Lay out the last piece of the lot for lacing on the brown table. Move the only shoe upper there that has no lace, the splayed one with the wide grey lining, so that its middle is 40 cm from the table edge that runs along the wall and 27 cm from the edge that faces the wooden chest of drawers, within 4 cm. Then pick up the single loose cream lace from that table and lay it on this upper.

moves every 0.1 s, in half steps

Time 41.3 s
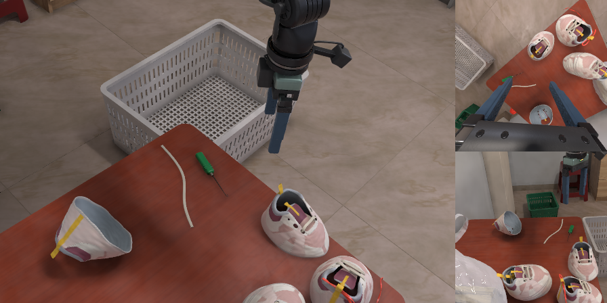C548 R536665410500600500502500400080e500605477

R500500500500500500460
R481502493494506502500
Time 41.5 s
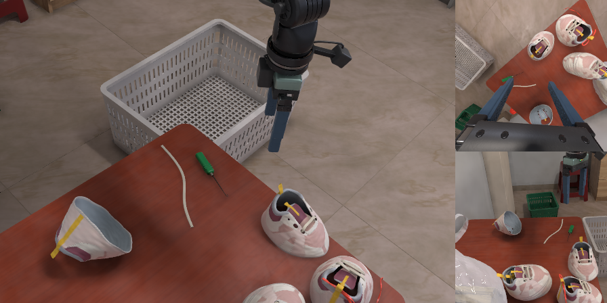C548 R535665410500600499501499400068e500605477

R453504485484516507500
R422508475475528512500
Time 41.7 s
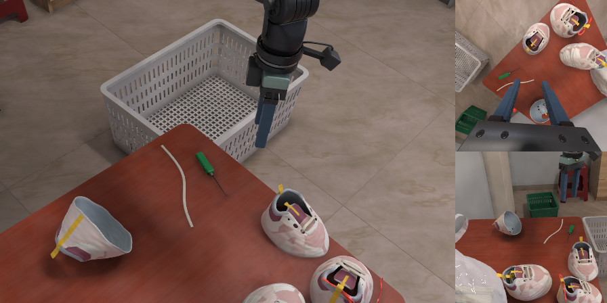C548 R529666408496600492493492401041e499605480

R395510465467538514500e485506551
R379510460463542517500e490504553
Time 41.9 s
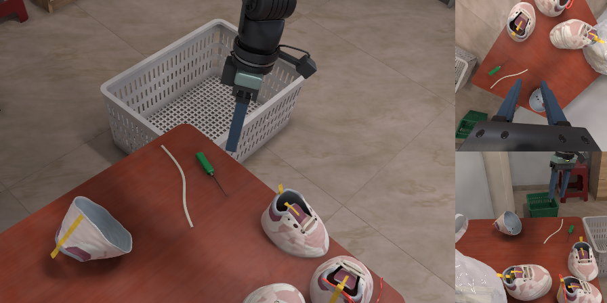C548 R516667404488597480478478405040e498606486

R373508461461544519500e499510548
R375508460459544519500e509514539
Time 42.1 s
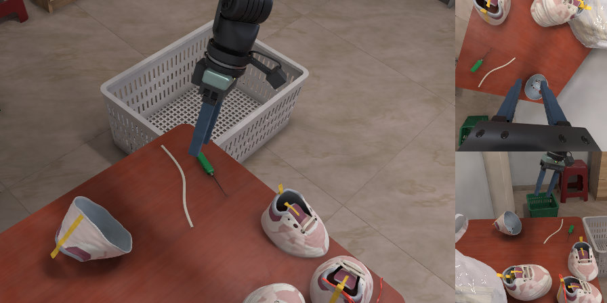C548 R502668399477592469465462414040e498607491

R373508463459544519500e516518529
R373506463461544519500e521520517
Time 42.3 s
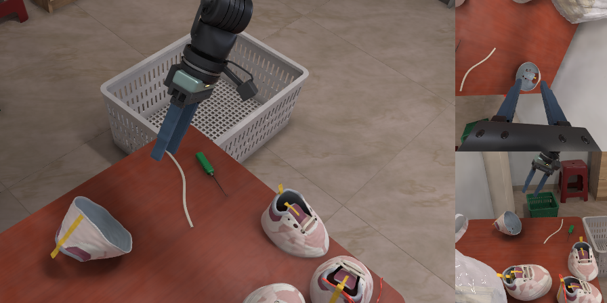C548 R487669395464585460455447428040e499609494

R377506464461542519500e524520500
R396506471467536516500e532524494
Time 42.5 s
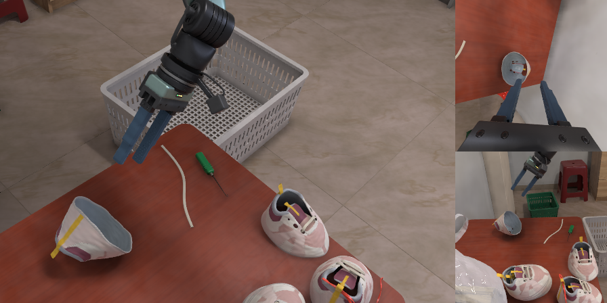C548 R474670391452576456449435444040e502611495

R422502479475528514500e543528489
R455502487485516509500e538522491
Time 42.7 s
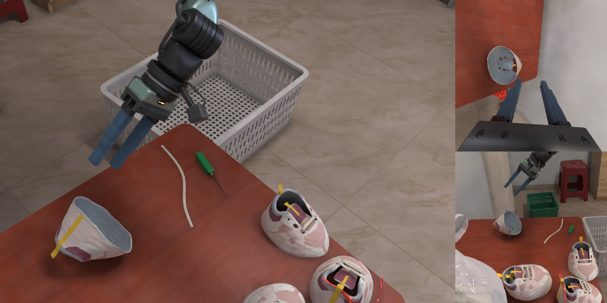C548 R467670390445570455447429454040e506614493

R484502495
R498502500498502500500
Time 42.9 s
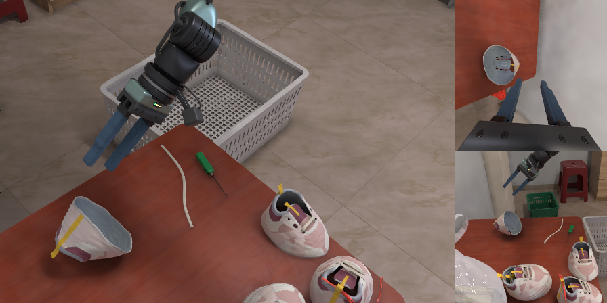C548 R466670389444569454447428456040e508615493

R500500500
hold
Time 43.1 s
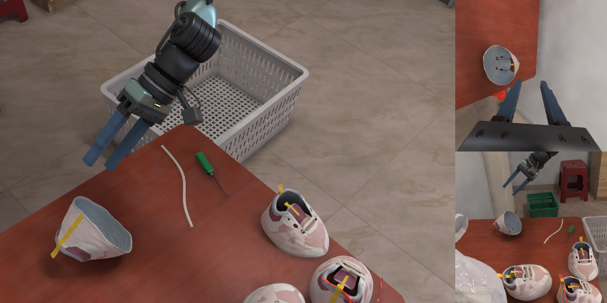C548 R466670389444569454446428456040e508615493

R502506500
R502518500e500518500
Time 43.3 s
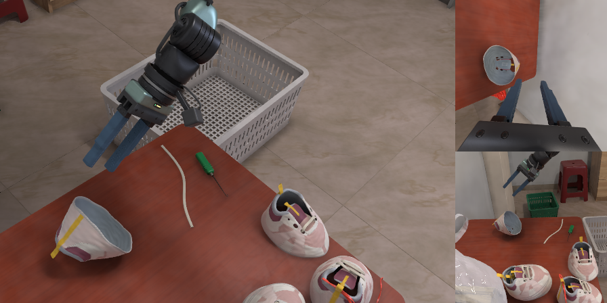C548 R466671389444569454446428456040e508615493

R500534500e500536500
R500546500e502544500
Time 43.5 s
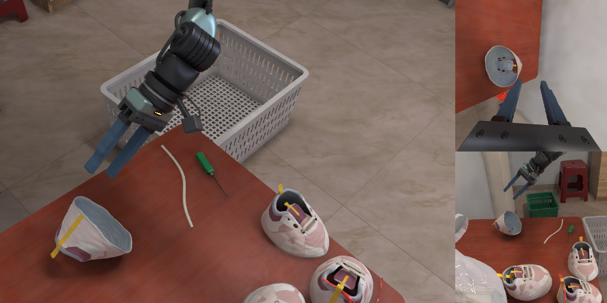C548 R466676389444569454446428456040e508619493

R500548500e502542500
R500544500e502540500
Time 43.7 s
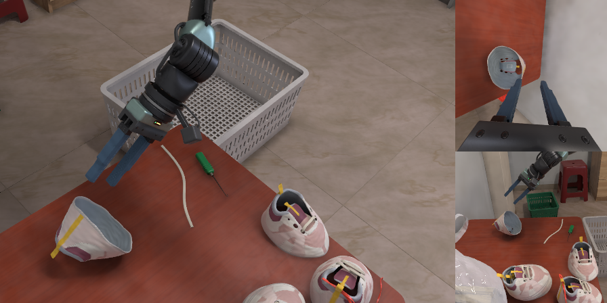C548 R466681389444569454446428456040e509624492

R500540500e500538500
R500538500e500538500
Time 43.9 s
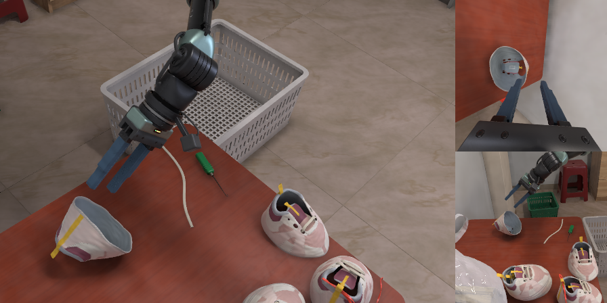C548 R466686389444569454446428456040e509628492

R500536500e500538500
R500526500e496536502
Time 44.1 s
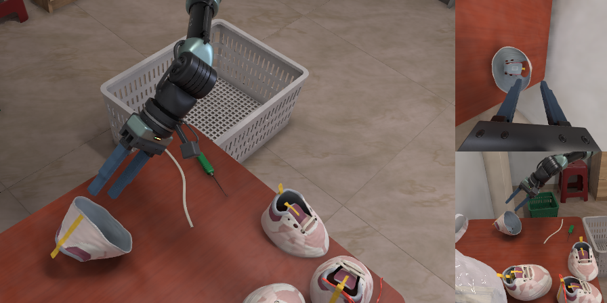C548 R466690389444569454446428456040e509632492

Re496522502
hold
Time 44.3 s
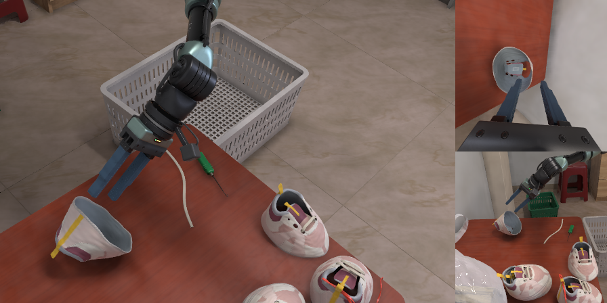C548 R466690389444569454447428456040e508635493

hold
R500502500
hold
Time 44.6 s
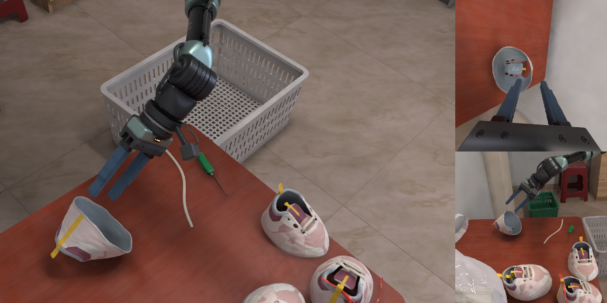C548 R466690389444569454446428456040e508635493

R498504496
R487518487
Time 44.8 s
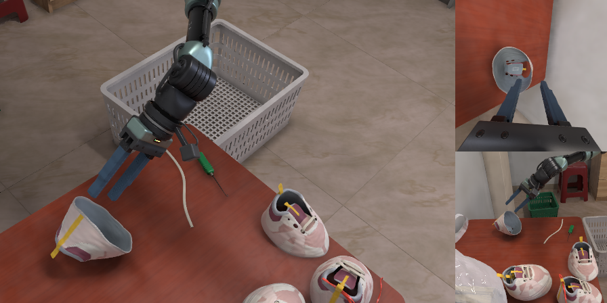C548 R466690389444569454446428456040e508635492

R474532476
R468540470e497488452
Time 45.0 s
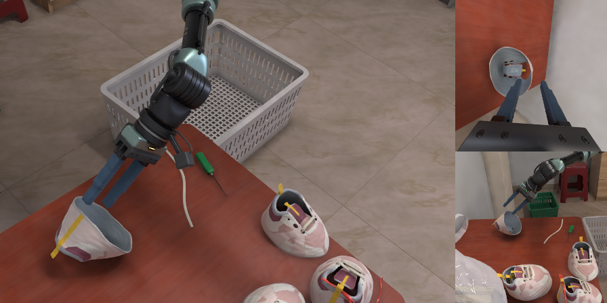C548 R463694386444569454446428456040e507634488

R468542468502500500500e500486446
R470538472
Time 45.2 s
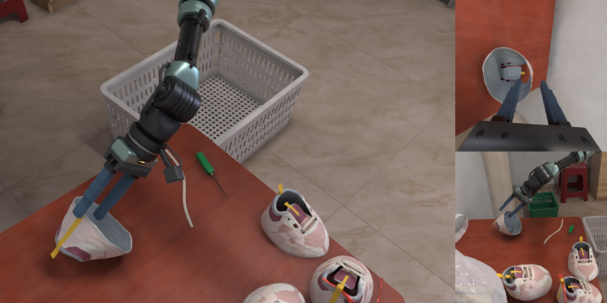C548 R459699383444570455446428456040e507632482

R476530478500500498500
R487516487
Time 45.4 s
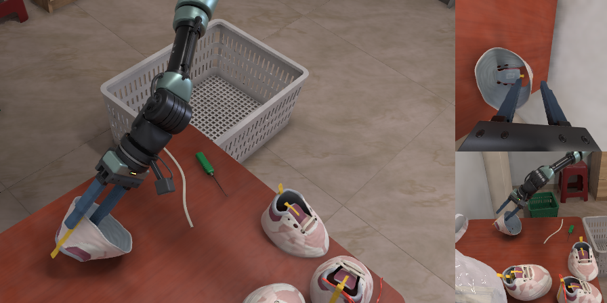C548 R456702380444570455446429456040e507630477

hold
hold
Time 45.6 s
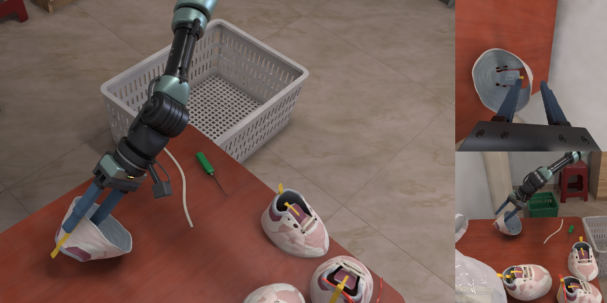C548 R456703380445570455446429456040e507630476

hold
R500502500500500500460
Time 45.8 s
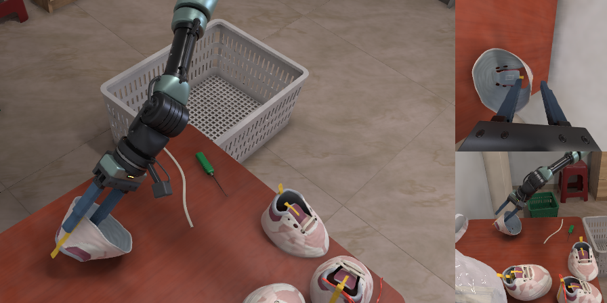C548 R456703380445570455446429456040e507630476

hold
hold
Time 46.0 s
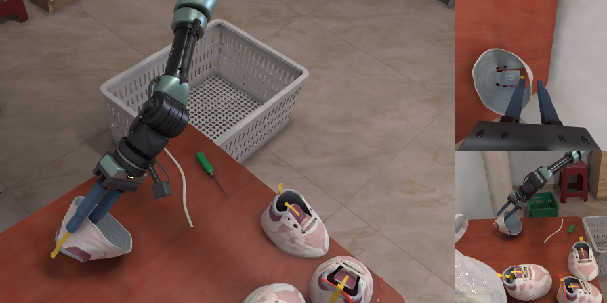C548 R456703380445570455446429456018e507630476

hold
hold
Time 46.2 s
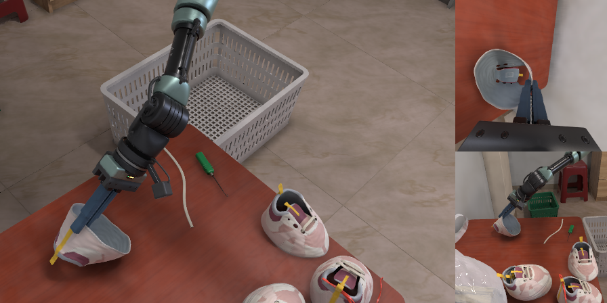C548 R456703380445570455446429456002e507630476

hold
R500494500
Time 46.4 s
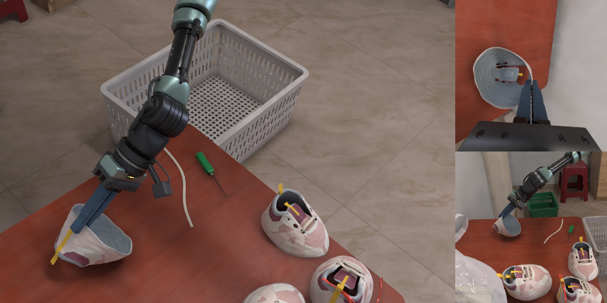C548 R456703380445570455446429456002e507630476

R500476500
R504462502
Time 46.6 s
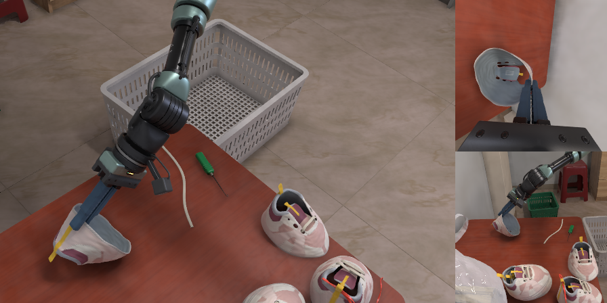C548 R456699380445570455446429456002e506630477

R514460503
R518468503
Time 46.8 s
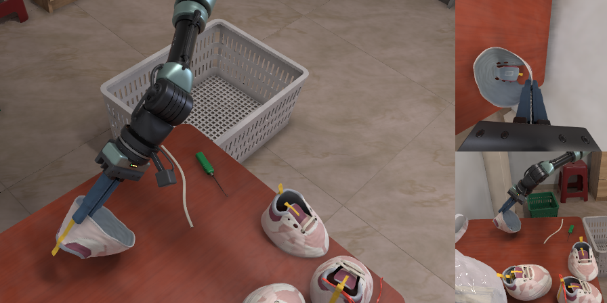C548 R458695380445570455446429456002e506631480

R510484501
R502496500
